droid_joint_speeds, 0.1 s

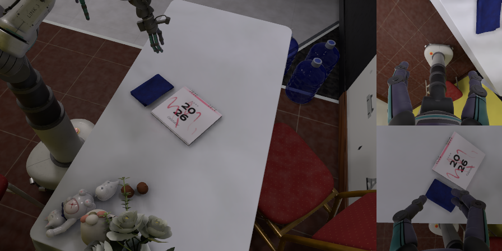R joints 125 -23 -19 69 9 -47 129, 462 -172 195, 23 -34 -91, -57 -80 15, 36, tips 0 -24 96, 8 23 97, -8 23 97. L joints 123 17 80 104 121 83 -7, 271 13 271, 0 0 -100, 0 -100 0, 83, tips 0 50 96, 8 -49 97, -8 -49 97. Torso joints 298. Camera 177 -871 868, 28 47 -84, 89 -45 5

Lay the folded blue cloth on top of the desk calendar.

[-0.65, 0.17, -0.17, -1.33, -0.30, -0.97, 0.97, 0.57, 0.000, 0.000, 0.000, 0.000, 0.000, 0.000, 0.000, 0.000, 0.000, 0.00, 0.05, -0.01, 0.02, -0.01, 0.01, -0.03, 0.00, 0.000, 0.000, 0.000, 0.000, 0.000, 0.000, 0.000, 0.000, 0.000, 0.002]
